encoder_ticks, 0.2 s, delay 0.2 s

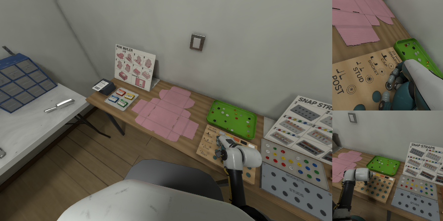R joints -18 12 124 15 -69 -5, 346 -247 834, 0 0 -100, 98 20 0, 9, tips 18 29 107, 18 65 108, 7 43 74, -10 40 66, -22 39 59. Torso joints 404. Base. Camera 67 11 1498, 58 12 -80, 20 -98 0
1848,2185,3464,2217,1266,1994,9,18,29,107,18,65,108,7,43,74,-10,40,66,-22,39,59,404,0,0,2048

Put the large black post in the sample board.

1893,2183,3435,2200,1251,2026,10,18,29,107,17,64,108,7,43,73,-10,40,66,-21,39,59,404,0,0,2048
